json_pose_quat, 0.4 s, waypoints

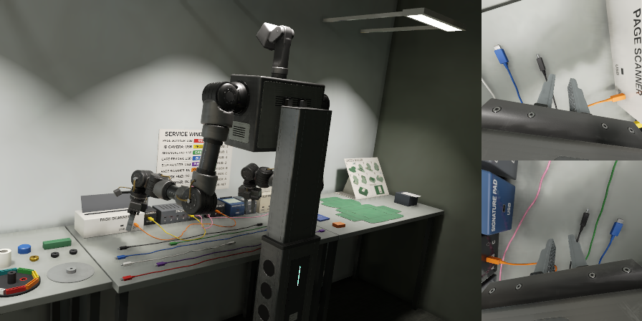R 370 -217 841, 9 -20 -98, -90 -44 0, 24. L 384 429 841, 11 18 -98, 87 -50 0, 24. Base. Camera -1086 1131 1436, 75 -64 -17, -64 -76 10
{"right": {"position": [0.370, -0.217, 0.841], "rotation": [0.059, 0.843, -0.526, 0.093], "gripper": 0.024}, "left": {"position": [0.384, 0.429, 0.841], "rotation": [0.052, -0.861, -0.497, -0.095], "gripper": 0.024}, "base": [0.000, 0.000, 0.000]}

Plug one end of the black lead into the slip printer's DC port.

{"right": {"position": [0.328, -0.251, 0.815], "rotation": [0.062, 0.692, -0.717, 0.064]}, "left": {"position": [0.352, 0.462, 0.815], "rotation": [0.059, -0.716, -0.692, -0.064]}}
